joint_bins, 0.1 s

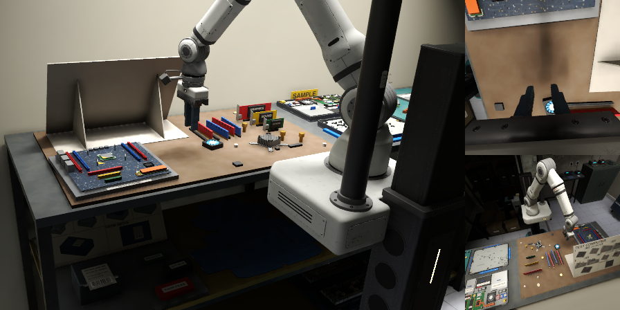R joints -29 32 109 1 39 -65, 505 248 956, 0 1 -100, 100 5 0, 29. Torso joints 554. Base. Camera -696 832 1430, 78 -48 -39, -50 -86 6

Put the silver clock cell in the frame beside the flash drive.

139 129 124 128 131 117 66 128 128 128 128
